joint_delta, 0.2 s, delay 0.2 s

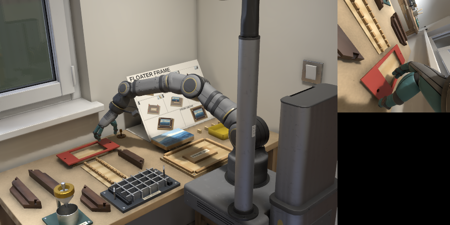R joints 3 61 31 50 1 49 -86, 649 191 64, 32 -11 -94, 7 99 -9, 64, tips 13 1 105, 18 78 105, 4 77 106. Torso joints 523. Base. Camera -700 928 749, 73 -58 -36, -63 -77 -4

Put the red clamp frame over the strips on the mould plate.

R502535507473495503455499t500500500i500500500m500500500 B500500500
